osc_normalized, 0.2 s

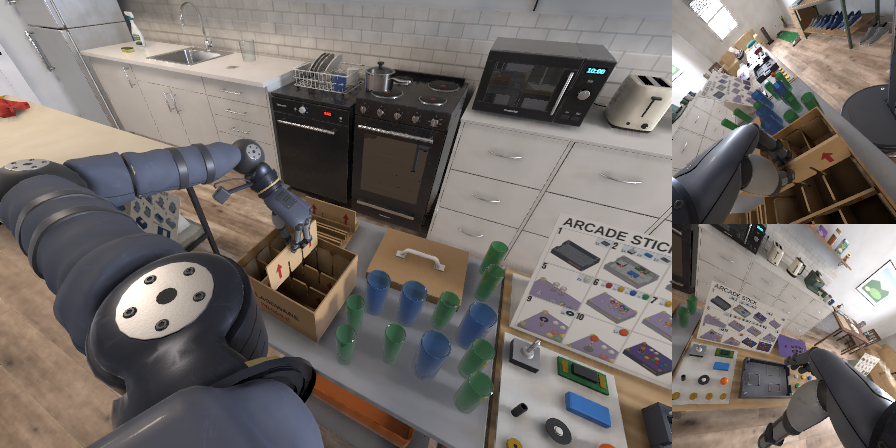R 451 -217 1270, 0 0 -100, 100 0 0, 96, tips 15 -12 123, 21 106 124, 4 106 125, -13 107 122, -28 104 102. L 290 504 989, -1 -1 -100, -45 90 0, 0, tips 15 -38 125, 25 -52 126, 7 -54 125, -10 -42 57, -21 -41 52. Base. Head 54 42. Camera 99 68 1474, 43 60 -67, 81 -58 0

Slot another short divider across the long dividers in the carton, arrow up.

[0.000, 0.000, 0.000, 0.000, 0.000, 0.000, -1.00, 0.000, 0.000, 0.000, 0.000, 0.000, 0.000, 0.000, 0.000, 0.000, 0.000, 0.000, 0.000, 0.000, 0.000, 0.000, 0.000, 0.000, -0.032, 0.000, 0.000, -0.007, 1.00, 0.000, 0.000, 0.000, 0.000, 0.000, 0.000, 0.000, 0.000, 0.000, 0.000, 0.000, 0.000, 0.000, 0.000, 0.000, 0.000, 0.000, 0.000, 0.000, 0.000]
